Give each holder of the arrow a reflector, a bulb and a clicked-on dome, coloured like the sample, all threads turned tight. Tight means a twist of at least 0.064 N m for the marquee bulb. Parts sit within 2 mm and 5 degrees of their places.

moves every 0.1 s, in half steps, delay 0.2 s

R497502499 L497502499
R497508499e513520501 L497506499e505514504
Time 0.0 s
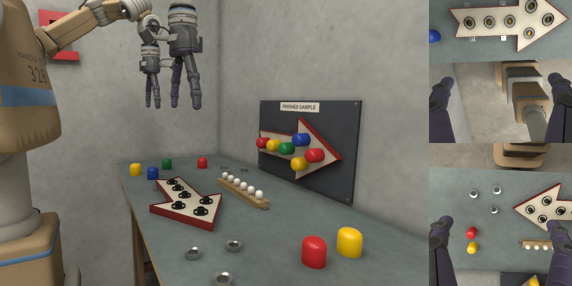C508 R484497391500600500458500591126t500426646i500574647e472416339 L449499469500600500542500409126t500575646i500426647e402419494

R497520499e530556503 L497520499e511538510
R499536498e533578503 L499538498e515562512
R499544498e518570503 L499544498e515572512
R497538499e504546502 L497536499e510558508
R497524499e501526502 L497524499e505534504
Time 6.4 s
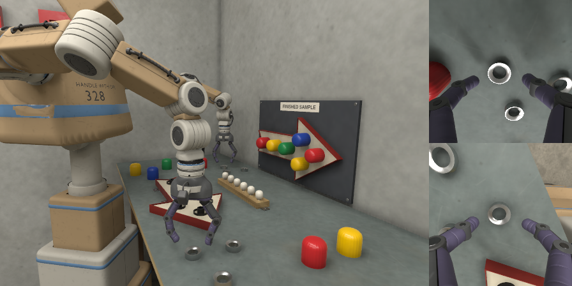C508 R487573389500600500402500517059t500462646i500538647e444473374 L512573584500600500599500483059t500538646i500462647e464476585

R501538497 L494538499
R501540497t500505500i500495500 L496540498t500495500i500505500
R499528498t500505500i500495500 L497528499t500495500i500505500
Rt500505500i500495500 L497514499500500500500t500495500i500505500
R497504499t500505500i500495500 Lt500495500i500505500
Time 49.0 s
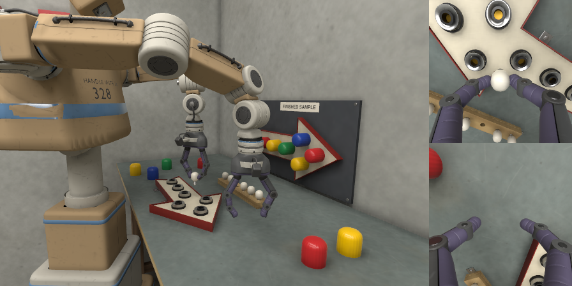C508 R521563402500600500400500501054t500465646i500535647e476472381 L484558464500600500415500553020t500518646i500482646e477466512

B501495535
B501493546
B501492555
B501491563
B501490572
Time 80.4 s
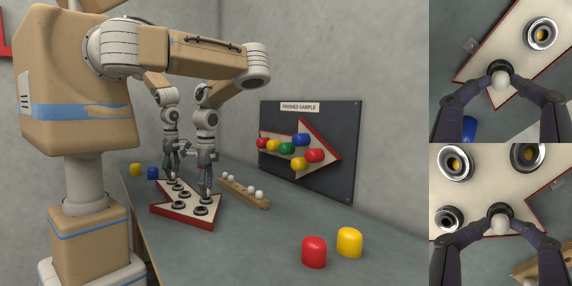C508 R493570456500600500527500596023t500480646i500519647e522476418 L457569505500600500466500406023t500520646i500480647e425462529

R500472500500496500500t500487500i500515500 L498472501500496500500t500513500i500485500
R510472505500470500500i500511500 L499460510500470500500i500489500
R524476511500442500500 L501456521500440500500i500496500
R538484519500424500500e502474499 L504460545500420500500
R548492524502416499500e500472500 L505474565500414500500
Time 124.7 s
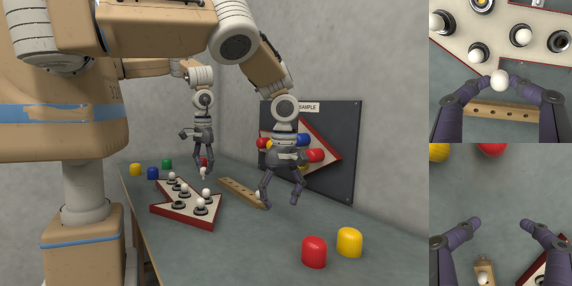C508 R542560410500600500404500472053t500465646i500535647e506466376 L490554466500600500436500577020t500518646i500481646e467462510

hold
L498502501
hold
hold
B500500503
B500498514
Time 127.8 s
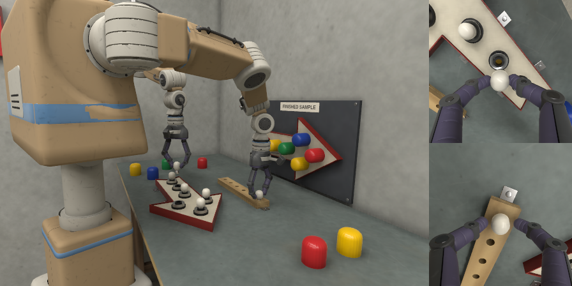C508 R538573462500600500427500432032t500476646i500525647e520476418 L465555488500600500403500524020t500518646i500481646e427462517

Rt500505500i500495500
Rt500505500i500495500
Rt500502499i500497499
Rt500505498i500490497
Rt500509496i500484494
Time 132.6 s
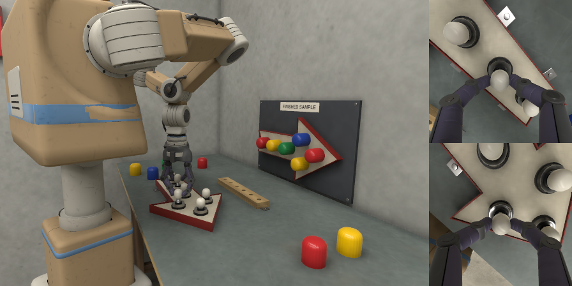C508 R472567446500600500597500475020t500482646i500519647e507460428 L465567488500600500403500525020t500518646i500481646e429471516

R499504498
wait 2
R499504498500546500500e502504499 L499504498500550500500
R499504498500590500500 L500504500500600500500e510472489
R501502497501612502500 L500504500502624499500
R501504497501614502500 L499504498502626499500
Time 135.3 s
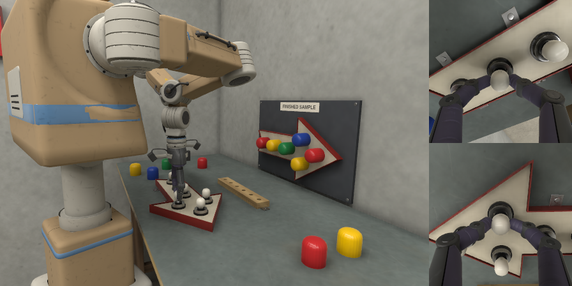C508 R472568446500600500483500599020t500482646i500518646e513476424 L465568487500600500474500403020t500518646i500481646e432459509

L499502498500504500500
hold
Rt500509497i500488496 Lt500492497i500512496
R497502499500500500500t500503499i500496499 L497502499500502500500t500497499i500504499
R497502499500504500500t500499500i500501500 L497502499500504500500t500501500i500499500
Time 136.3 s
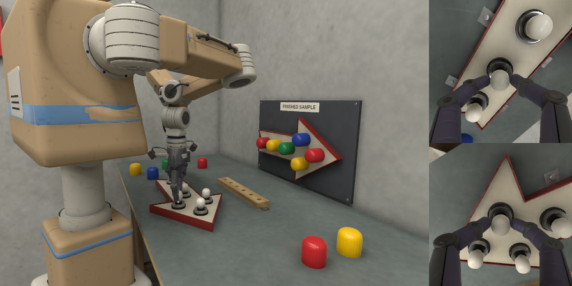C508 R471568446500600500502500600028t500478646i500522647e513476424 L465568487500600500455500411027t500521646i500478646e432459508

R502502499502398499500t500499500 L499502498502386499500t500502500
R499500498502394499500e494480506 L499500498500384500500
R499500498500396500500 L499500498500388500500
R499500498500396500500 L497502499500386500500
R499502498500398500500 L499502498500386500500
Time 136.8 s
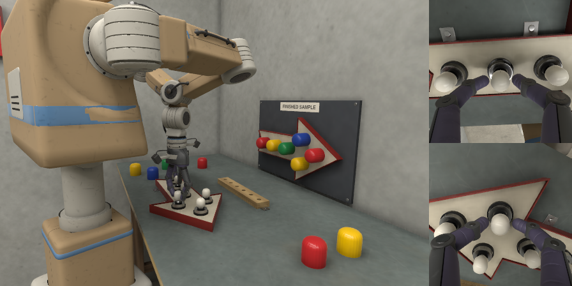C508 R472568446500600500418500557032t500476646i500524647e512471425 L466568487500600500558500419031t500524646i500476646e430466513

R499502498500396500500e490480506 L499502498500384500500
R499502498500396500500 L499502498502386499500
R499500498502396499500 L499502498502388499500
R499502498502396499500 L497502499500386500500
R500502500500398500500e493480507 L498500501500386500500e498516504
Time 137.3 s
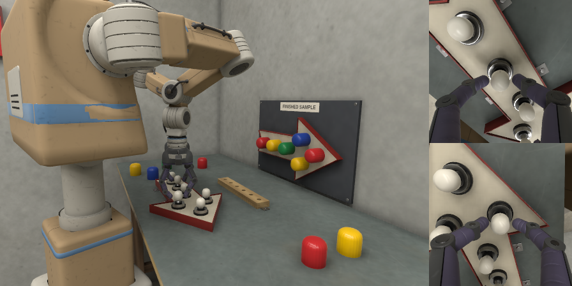C508 R472568446500600500403500477032t500476646i500524647e511467426 L466568487500600500600500497031t500524646i500476646e429471515

R497502499500398500500 L499502498500388500500e500506500
R499500498500398500500 L500502496500388500500e501498497
R499500498500394500500 L498502497500384500500
R499500498502396499500 L499500498500386500500e502496499
R497502499502398499500e500500500 L497502499500388500500
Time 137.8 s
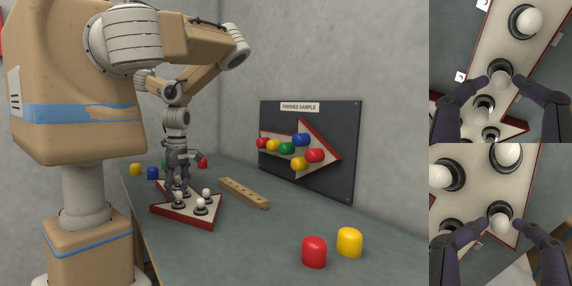C508 R472568446500600500461500408032t500476646i500524647e508463428 L466568487500600500554500584031t500524646i500476646e428475516

R499502498500398500500 L499500498500388500500e500498500
R499502498500398500500 L500500500500386500500e497504502
R499502498500394500500e505502497 L499502498500384500500e499496498
R499500498500398500500 L499500498500388500500e502498499
R499502498500396500500 L499502498500386500500e502496499
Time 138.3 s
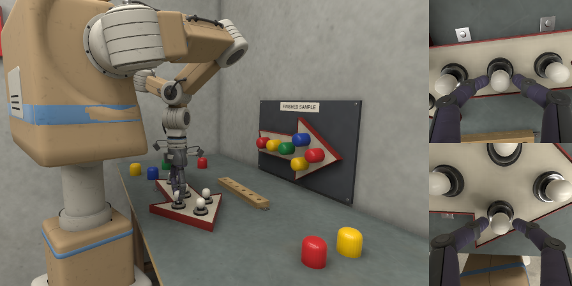C508 R472568446500600500558500419032t500476646i500524647e507461428 L466568487500600500447500585031t500524646i500476646e428475516

R499502498502402499500e502504499 L497502499500392500500
R500500500502436499500 L497498499500430500500
R499502498 L499502498500472500500
R499500498500496500500
hold
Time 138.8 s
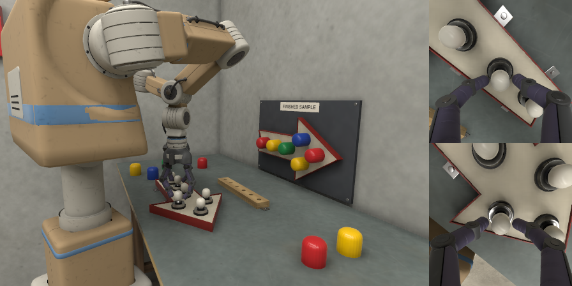C508 R472568446500600500596500471032t500476646i500524647e507461428 L466568487500600500404500529031t500524646i500476646e428476516

R499502498
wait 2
R499502498500502500500t500505500i500495500 Lt500496500i500505500
R499502498500504500500 L499500498500504500500
R499502498500506500500t500505500i500495500 L499500498500506500500t500496500
R497500499500514500500t500505500i500495500 L499500498500514500500t500496500i500505500
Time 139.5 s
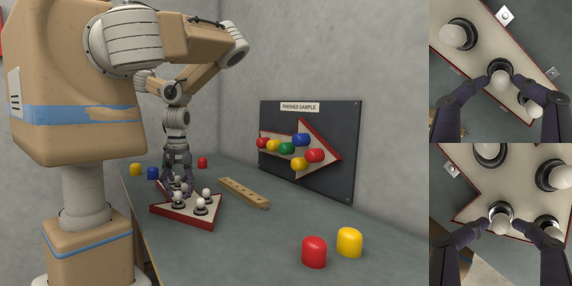C508 R472568446500600500596500470028t500478646i500522647e507461428 L466568487500600500404500529028t500523646i500478646e428476516

R497500499500548500500t500502499i500496499 L497502499500552500500t500499500i500501500
R499502498500586500500t500506498i500490497 L497502499500596500500t500496499i500507498
R499502498500606500500t500509496i500484494 L499502498500618500500t500492497i500513495e505472492
R499502498500610500500t500511496i500483493 L499502498500624500500t500490496i500517493
R499502498500612500500t500512496i500483494 L499502498500624500500
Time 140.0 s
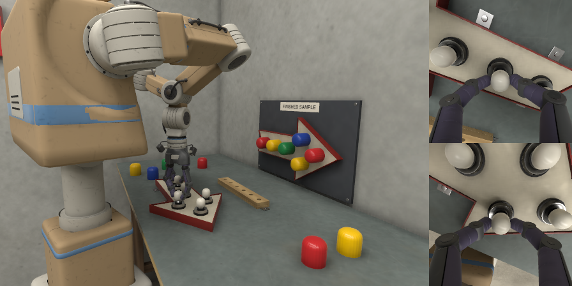C508 R472568446500600500567500425021t500481646i500519647e509464427 L466568487500600500438500578021t500519646i500481647e429473515

R499502498500612500500 L497500499500624500500t500490496i500516494e505472490
R499500498500612500500i500484494 L497500499499624498500
R499500498500610500500 L497500499500624500500t500490497
R499502498500610500500 L499500498500624500500e511470479
R499502498500612500500 L499500498500624500500
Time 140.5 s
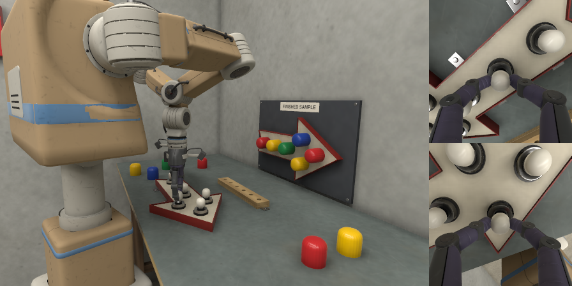C508 R472568446500600500482500402020t500481646i500518647e512469426 L466568487500600500533500594020t500519645i500482646e430467513

R499502498498614501500 L497500499500624500500e504484491
R499500498498612501500 L497500499500624500500e500498500
R499500498500610500500e500506500 L499500498500622500500e499498503
R498502497500612500500e498492504 L499500498500624500500e502498499
R498502497498612501500 L499500498502626499500e500500500
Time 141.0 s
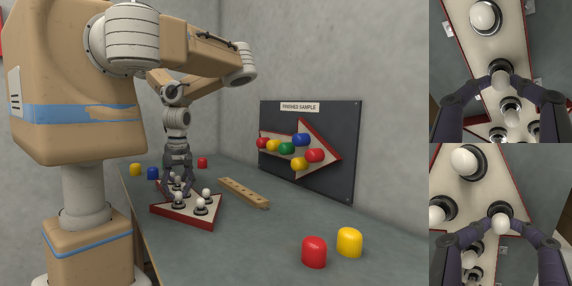C508 R472568446500600500408500462020t500481646i500518647e513474424 L466568487500600500599500512020t500519646i500482646e432462510

R498502497498610501500 L499500498500624500500e500498500
R496502498498612501500e498500501 L499500498500626500500e500500500
R496500498500612500500 L499500498500624500500e500502500
R496500498500612500500e502504499 L499500498500624500500e499502503
R496502498501610502500e500496500 L499500498500624500500e500498500
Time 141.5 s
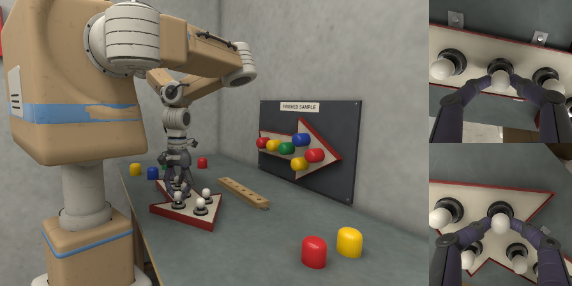C508 R472568446500600500419500558020t500481646i500518647e513474424 L466568487500600500553500415020t500519646i500482646e432462510

R496502498501612502500 L499502498500626500500
R496500498500606500500e500504500 L499500498500618500500
R497500499498568501500 L499500498500574500500
L499500498500530500500
hold
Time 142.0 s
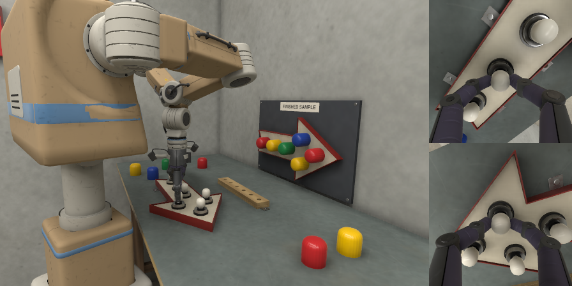C508 R472569446500600500500500600020t500481646i500518647e513475424 L466568487500600500452500412020t500519646i500482646e433460508

hold
R496500498502502499500t500509497i500488496 L499500498499502498500t500492497i500512496
R497500499502504499500t500503499i500496499 L499500498499504498500t500497499i500504499
R496500500500506500500t500499500i500501500 L497500499500504500500t500501500i500499500
R497502499501498502500t500497500i500503500 L499500498500498500500t500503500i500497500
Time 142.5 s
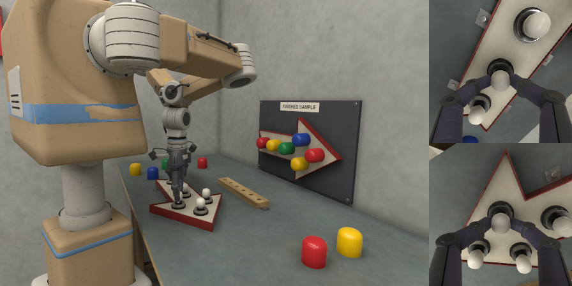C508 R472568446500600500507500600021t500481646i500519647e513475424 L466568487500600500446500416021t500519646i500482646e433459508

R497502499501462502500t500495500i500505500 L499502498500458500500t500504500i500496500
R499502498500420500500 L499502498500412500500
R499500498499400498500e494482506 L498502501500388500500
R499500498500396500500 L498500501500386500500t500501500
R499502498500396500500e493478507 L497500499500384500500t500501500i500499500
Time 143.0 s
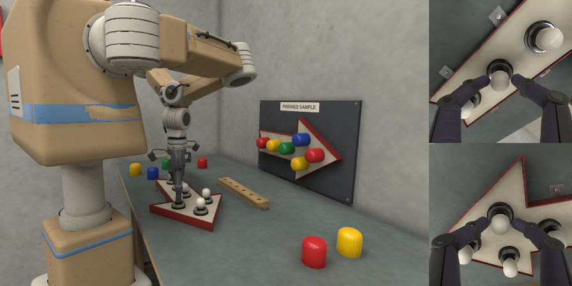C508 R472568446500600500463500593032t500476646i500524647e513474425 L466568487500600500493500400029t500523646i500477647e432462511

R499502498502396499500 L497502499500384500500t500501500
R497500499502394499500 L497502499500382500500
R499500498500396500500 L499502498500384500500
R499502498500396500500e490478506 L499502498501384502500
R499502498500394500500 L499500498501384502500
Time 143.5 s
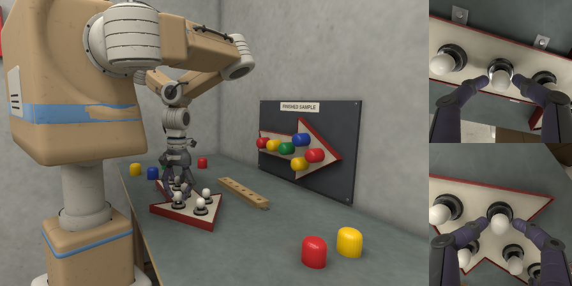C508 R472568446500600500406500534032t500475646i500524647e511470426 L466568487501600499576499436031t500524646i500476647e430468514

R497500499500396500500 L499500498500384500500
R499500498500394500500 L499502498500382500500
R499502498500398500500 L499502498500386500500e498518501
R499502498502398499500 L499502498500386500500e500502500
R500502500502396499500 L499500498500384500500e502498499
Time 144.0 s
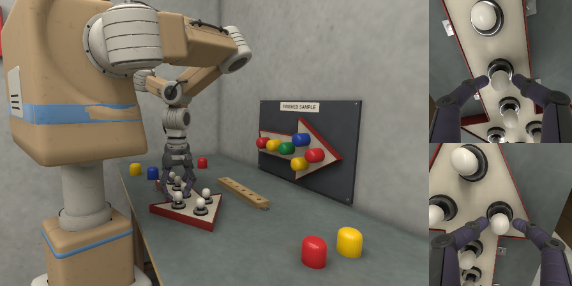C508 R472568446500600500423499437032t500475646i500524647e509464428 L466568487500600500590500543031t500524646i500476647e428476516

R499502498500396500500e497492502 L499500498500386500500e502498499
R499500498500396500500 L499500498500384500500
R499500498500396500500e500496500 L497502499500386500500e502502499
R497500499500396500500e503506498 L497502499500386500500e503494498
R497502499500396500500 L499500498500386500500e502496499
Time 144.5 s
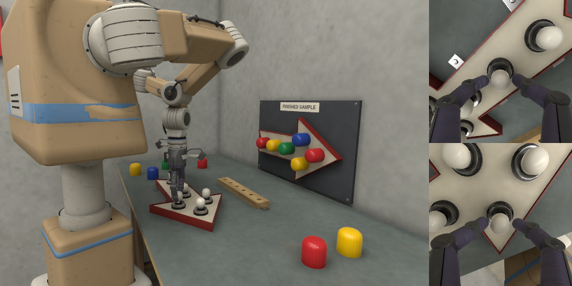C508 R472569446500600500497500400032t500475646i500524647e507461428 L466568487500600500517500599031t500524646i500476647e428476516

R499502498502396499500e498500501 L498502497500382500500e502500499
R499500498502396499500e507502496 L499502498500384500500e501502497
R499502498500398500500 L499502498500386500500e502500499
R499502498500402500500 L499500498500392500500e497502502
R499502498500438500500 L497500499500432500500
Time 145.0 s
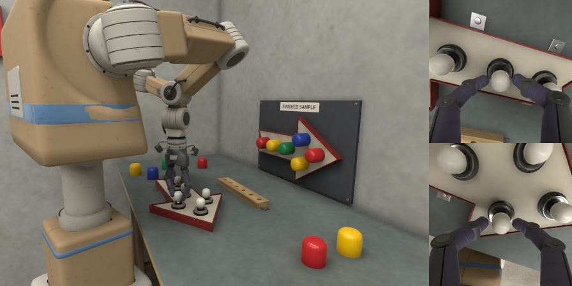C508 R472568446500600500584500446032t500475646i500524647e507462428 L466568487500600500417500556031t500524646i500476647e428476516

L499500498500472500500
hold
hold
R499500498500502500500t500506500i500494500 L497500499499504498500t500495500i500505500
R499500498500504500500 L497500499499506498500
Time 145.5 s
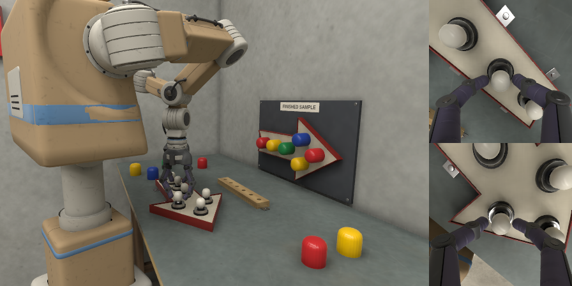C508 R472569446500600500596500471032t500475646i500524647e506461429 L466568487500600500404500528031t500524646i500476647e428477516

R499500498500506500500t500506500i500494500 L500500500500506500500i500505500
R499502498500514500500t500506500i500494500 L500502500500514500500t500495500i500506500
R499502498500548500500t500503499i500495498 L499502498500552500500t500497499i500505498
R499502498500586500500t500507497i500489496 L499502498500596500500t500493497i500510496e509478492
R499502498500608500500t500511495i500483493 L499502498500620500500t500490496i500516494
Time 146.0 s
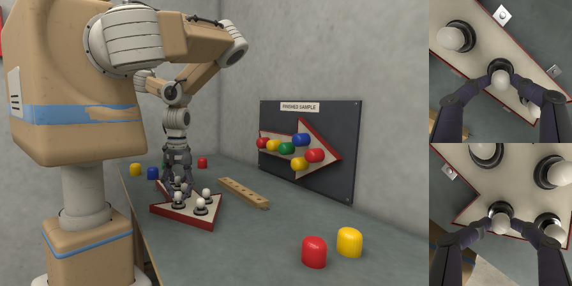C508 R472568446500600500593500463022t500481647i500520648e507461429 L466568487500600500407500538022t500520646i500481647e428476516

R499502498500610500500t500512495i500483493 L499500498502622499500t500489496i500516494
R499502498500610500500i500483493 L497500499502622499500e508470490
R499502498500614500500 L497500499500626500500
R499502498500614500500 L499500498500628500500
R499500498500610500500i500484494 L499500498500624500500
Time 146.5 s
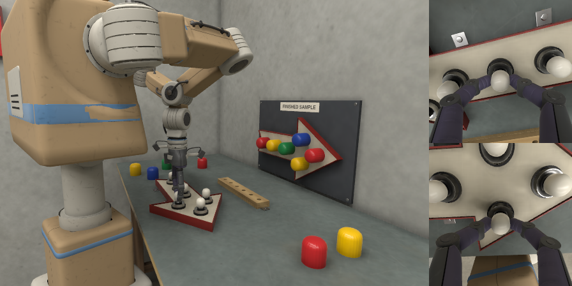C508 R472569446499600500522500402020t500482646i500518646e510466427 L466569487500600500489500599020t500518646i500482646e429470514

R499500498499610498500e505514497 L497500499502624499500e511468479
R499502498498612501500 L497500499502624499500
R499502498500610500500 L497500499500622500500e503486493
R499500498500610500500 L499500498500622500500e500502500
R497500499500612500500 L497500499500626500500e500504500
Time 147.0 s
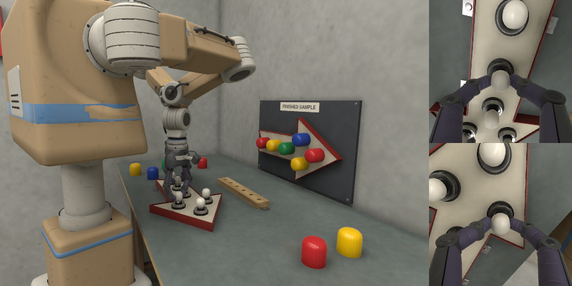C508 R472569446499600500430500429020t500482646i500518646e512471425 L466569487500600500585500553020t500519646i500482646e432462510

R498502497500610500500 L497500499502624499500e500500500
R498502497498612501500e500502500 L500500500502624499500e500502500
R496502498498612501500e497492502 L500502500500624500500e498502501
R496500498500610500500 L499500498500622500500e500498500
R496500498500610500500e502502499 L499500498500622500500e499498503
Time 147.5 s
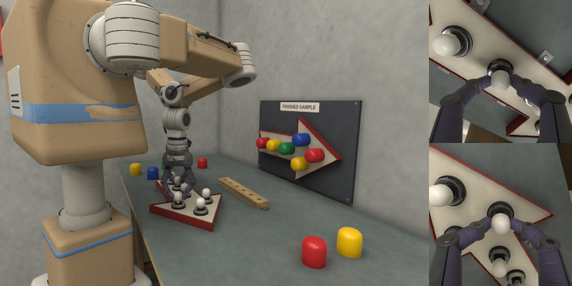C508 R472569446500600500405500532020t500482646i500518647e513474425 L466569487500600500578500437020t500519646i500482646e432463510

R496502498501612502500e502498499 L499502498500624500500e499502503
R496500498501612502500 L499500498500624500500
R496500498498610501500 L499500498500624500500e500496500
R497502499498604501500 L499500498500618500500
R497500499500566500500 L499500498499574498500
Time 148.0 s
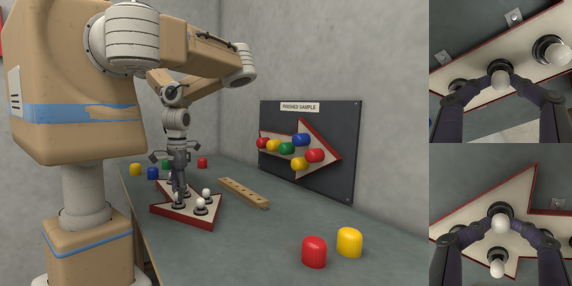C508 R472569446500600500477500597020t500482646i500518647e513476424 L466569487500600500477500403020t500519646i500482646e432462510

L499500498
L499500498500504500500
hold
hold
R497500499501502502500t500509497i500487496 L499500498500502500500t500492497i500512496
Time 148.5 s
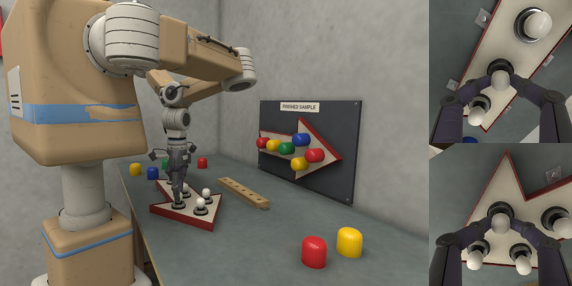C508 R472569446500600500505500600020t500482646i500518647e514478424 L466569487500600500447500415020t500519646i500482646e432461509

R497500499501506502500t500503499i500496499 L499500498500504500500t500497499i500504499
R497500499500506500500t500499500i500501500e498488504 L499500498500506500500t500501500i500499500
R496502498500498500500t500497500i500503500e493482507 L499500498500498500500t500503500i500497500
R497502499500462500500t500495500i500505500e490470511 L497500499500458500500t500504500i500496500
R499502498502422499500 L497502499500414500500
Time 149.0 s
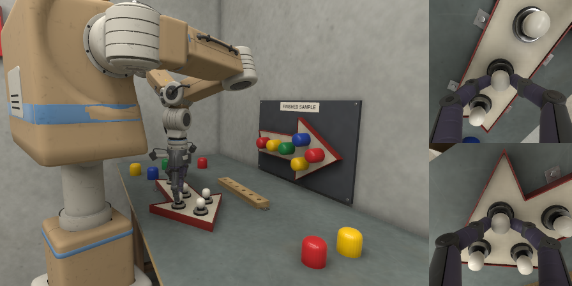C508 R472569446500600500507500600024t500480646i500520647e513476424 L466569487500600500446500416024t500520646i500480647e432461509

R499500498502400499500 L497504499500390500500
R499498498500396500500e498494501 L500500500502386499500t500501500
R499502498499396498500 L499502498500384500500t500501500i500499500
R499502498500398500500 L499502498500386500500
R500502500500396500500 L497502499500386500500
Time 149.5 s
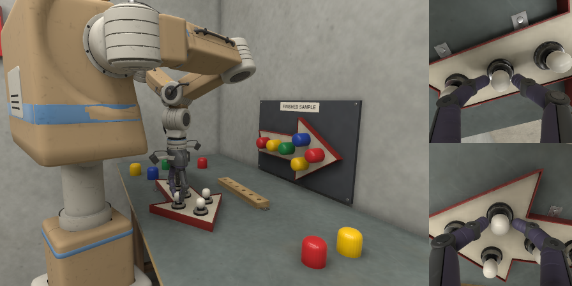C508 R472569446500600500439500579031t500476646i500524647e512472425 L466569487500600500523500403030t500523646i500477647e431465512

R499500498500394500500e493478507 L497500499500386500500
R499500498502396499500 L497502499500386500500
R499502498502398499500 L499502498500386500500
R499502498500396500500 L499502498500386500500
R499502498500394500500e490478506 L499500498501386502500
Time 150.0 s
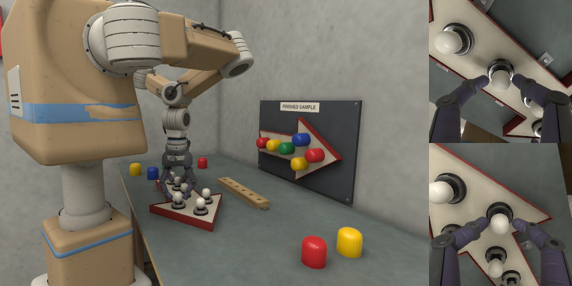C508 R472569446500600500401500488031t500476646i500524647e510467427 L466569487501600500598499480031t500524646i500476647e428474516

R497500499502396499500 L499500498501386502500e502506496
R499500498502396499500 L499500498500384500500e502498499
R499502498500398500500 L499502498500386500500e500496500
R499502498500396500500e492492503 L499502498500386500500
R499500498502394499500e503504498 L499500498500386500500e502500499
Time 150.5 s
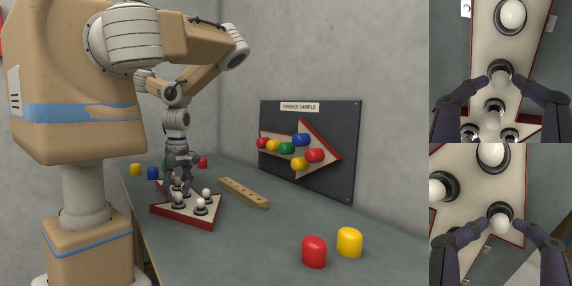C508 R472569446500600500451500413032t500476646i500524647e507462428 L466569487500600500567500574031t500524646i500476647e428476516

R499500498500394500500 L497502499500384500500e502492499
R499500498500396500500e498498501 L499500498500386500500
R499502498502398499500e506508499 L498502497500386500500e500502500
R497502499502396499500 L499500498500384500500e498500501
R499502498500396500500 L500502500500386500500e502498499
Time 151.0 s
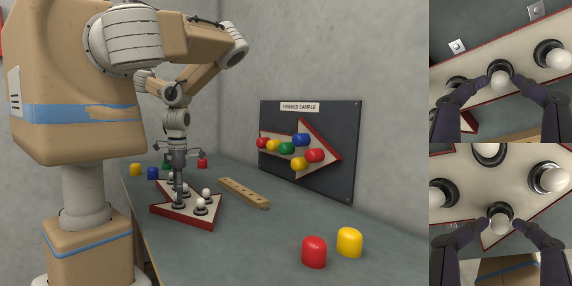C508 R472569446500600500542500409032t500476646i500524647e508462428 L465569487500600500470500596031t500524646i500476647e428476516

R499502498500394500500e502502499 L498500501500384500500e500502500
R497500499500402500500 L499500498500392500500e502496499
R499502498500438500500 L499502498500432500500
L499502498500474500500
R499500498500496500500 L499500498
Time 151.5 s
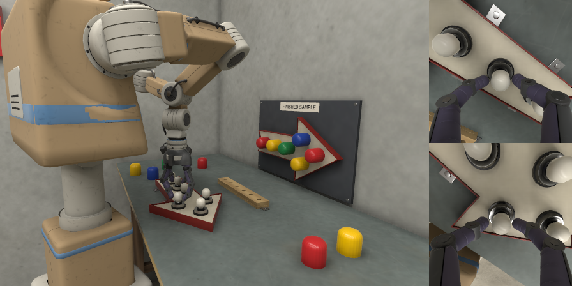C508 R472569446500600500595500469032t500476646i500524647e507462429 L466569487500600500407500536031t500524646i500476647e428476516

L498502497500500500500
hold
L497500499
Rt500505500i500494500 Lt500495500i500505500
R499502498502502499500 L499500498500502500500
R499502498502504499500t500505500i500494500 L499502498500504500500i500505500
R499502498500506500500t500505500i500498500 L499502498500506500500t500495500i500506500
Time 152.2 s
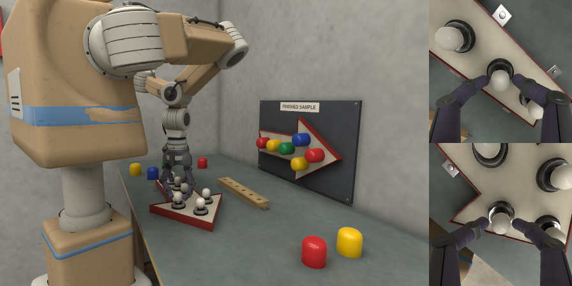C508 R472569446500600500596500471030t500477646i500523647e507462429 L466569487500600500406500534030t500523646i500477647e428476516

R498502501500514500500t500503499i500495498 L499502498500514500500t500497499i500504498
R498502501500548500500t500507497i500488495 L499502498500550500500t500494498i500510496e504484495
R499502498500586500500t500510496i500482493 L499502498500590500500t500490496i500516494
R499502498500606500500t500510496i500482493 L499500498500612500500t500489496i500516494
R499500498500610500500t500510496 L497500499500616500500t500489496i500516494
